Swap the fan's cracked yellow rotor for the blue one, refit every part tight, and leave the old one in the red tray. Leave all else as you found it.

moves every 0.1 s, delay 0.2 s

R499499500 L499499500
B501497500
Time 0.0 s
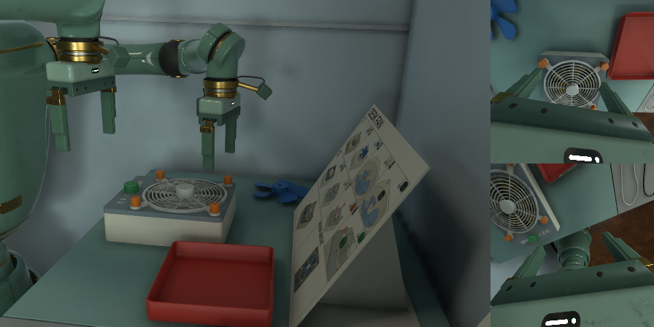C518 R435549428500600500471500404110e396495366 L488566460500600500469500405110e458523526

B503488498
B506476497
B510465495
B513455494
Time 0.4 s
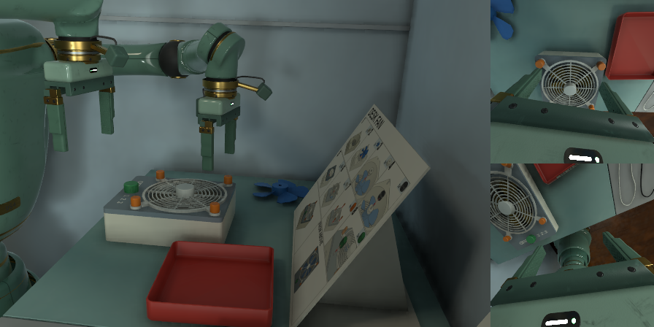C518 R434549423500600500471500404110e395495360 L487566455500600500469499405110e458523520

L500500499 B515447493
B516441492
R499500499 B517437491
B517436491
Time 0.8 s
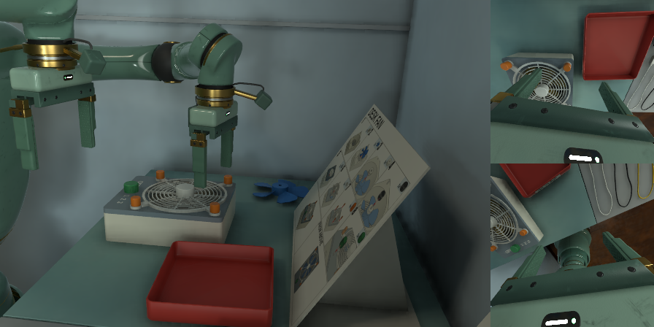C518 R433549398500600500469500405110e392495337 L486566429500600500467500406110e458523495

B517438491
B516442492
B514448493
B512456494
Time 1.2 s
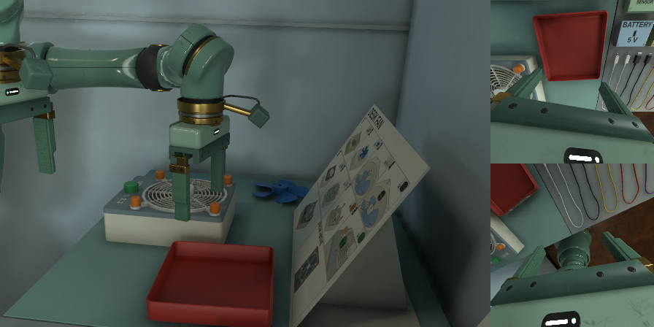C518 R429549368500600500466500406110e387495308 L484566398500600500465500407110e457523465

B509466495
B506477497
hold
hold
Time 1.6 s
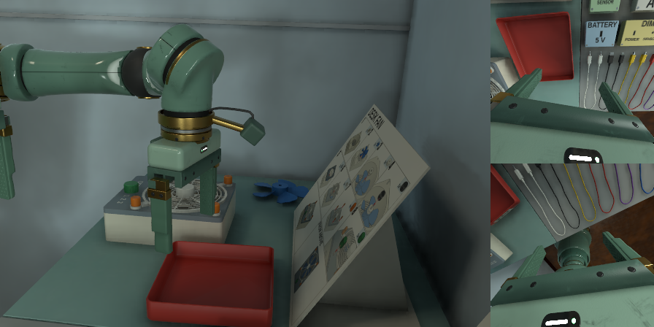C518 R427549351500600501465501406110e384495292 L482566380500600500463500407110e456523448

hold
hold
hold
L500499501
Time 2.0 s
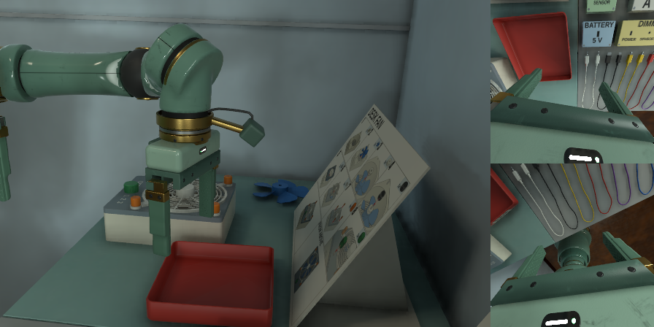C518 R427549351500600500465500406110e384495291 L482566380500600500463500407110e456523447

L501497506
L503494515500499499500
L504490525501498498500
L505487536501497498500
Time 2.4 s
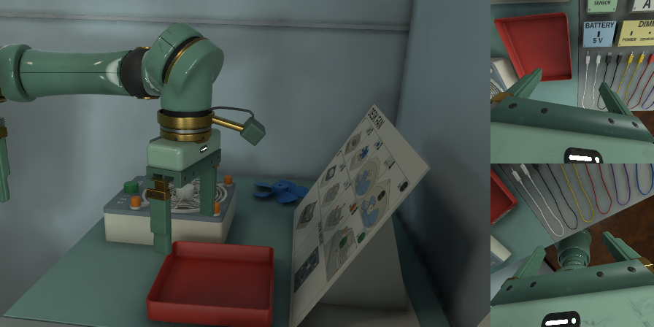C518 R427549351500600500465500406110e384495291 L482565383500600500464500407110e456522450

L503484545501496498500
L500483553501495498500
L496483561502495498500
L489484566502495499500
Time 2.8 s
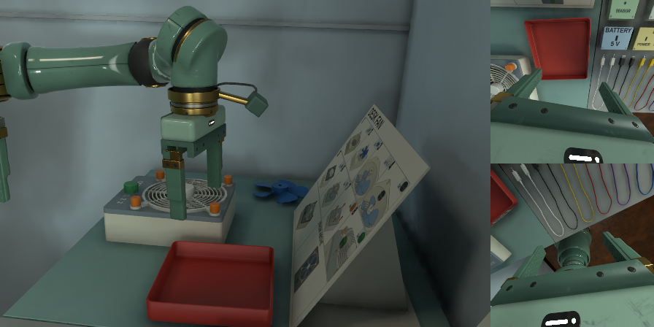C518 R427549351500600500465500406110e384495291 L484559401504600501469502405110e456518467

L482486568501494500500
L475490567501493500500
L469494564501494501500
L464497558500494502500e462498554
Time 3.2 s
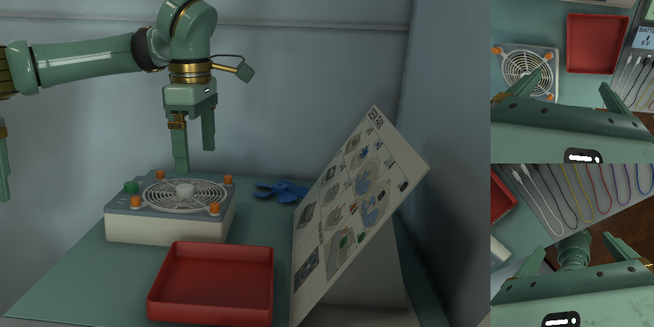C518 R427549351500600500465500406110e384495291 L478554429506600503477504403110e447515493

L460501551500494503500
L459503543499495504500
L461505534499496504500
L465506526499497503500
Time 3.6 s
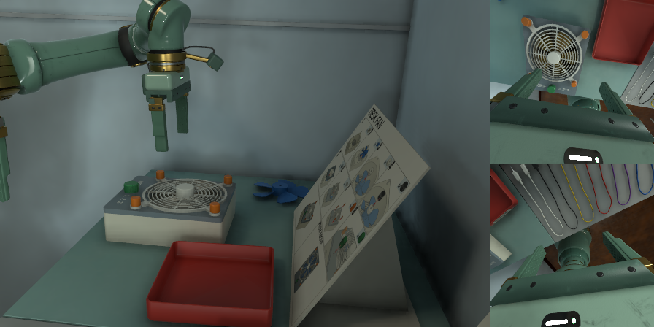C518 R427549351500600500465500406110e384495291 L463554451504600502485502401110e431516514

L470506519499498503500
L478505513499498502500
L486503507
hold
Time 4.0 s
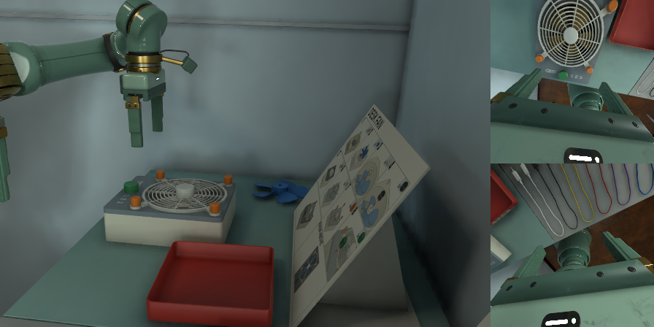C518 R427549351500600500465500406110e384495291 L451556460501600500488500401110e419521523

L498500501500500501500
hold
hold
L495511502
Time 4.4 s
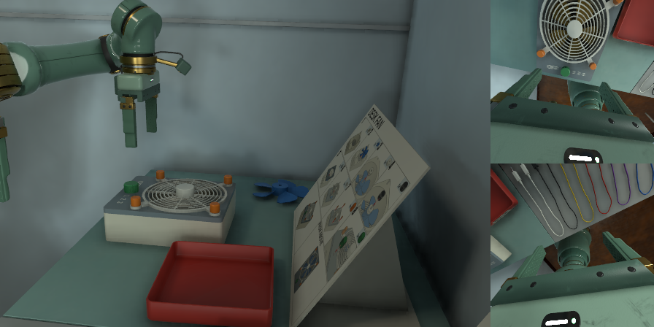C518 R427549351500600500465500406110e384495291 L449557461500600500489500401110e418521524

L490523505
L485533508
L483537510500500500460
L485532508500500500460
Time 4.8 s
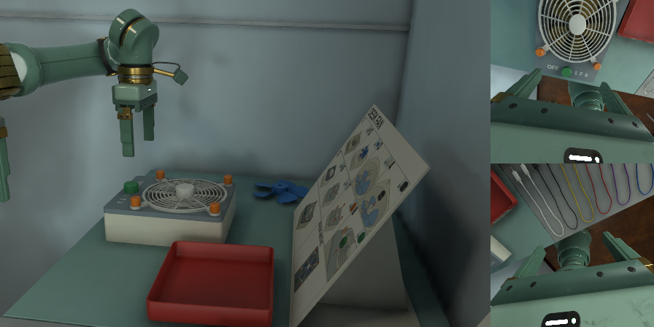C518 R427549351500600500465500406110e384495291 L446566463500600500489500401110e413524527

L489523505500500500460
L494511503500500500479
hold
hold
